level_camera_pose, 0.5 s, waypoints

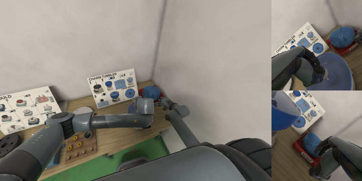R 221 652 410, 1 95 31, -40 -28 87, 46, tips 17 15 123, 26 78 124, 6 78 124, -13 40 67. L 27 549 328, 0 100 0, 32 0 -95, 26, tips 16 -25 123, 25 -68 125, 6 -67 124, -13 -42 57. Base. Head -14 49. Camera 769, 0 75 66, 100 0 0
R555663352501595531460472587046t500500500i500500500m500500500r500500500 L507637332500600500532500405026t500500500i500500500m500500500r500500500 B500500500 E500500

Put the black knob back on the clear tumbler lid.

Rm500499500r500500499 L506638332500600499432499427011t501488498i499507498m500505498r500501501
